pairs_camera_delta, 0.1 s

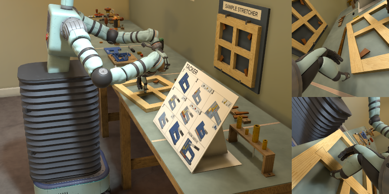R -17 -41 1851, 0 93 38, -48 -34 81, 45, tips 13 11 105, 18 68 105, 4 68 105. L 88 -171 2095, -11 96 24, -82 -22 53, 39, tips 12 -14 104, 18 -65 105, 3 -65 105. Base. Camera 693, 0 -93 -37

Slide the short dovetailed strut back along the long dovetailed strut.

R: position x=+0 y=+15 z=+7 rotation rx=-0.1 ry=+0.1 rz=-0.1 grip=+1 thumb thumb_x=+0 thumb_y=+1 thumb_z=+0 index index_x=+0 index_y=+0 index_z=+0 middle middle_x=+0 middle_y=+0 middle_z=+0 | L: grip=-1 thumb thumb_x=+0 thumb_y=+0 thumb_z=+0 index index_x=+1 index_y=+0 index_z=+0 middle middle_x=+0 middle_y=+0 middle_z=+0 | base forward=+0 left=+0 turn_left=+0.0
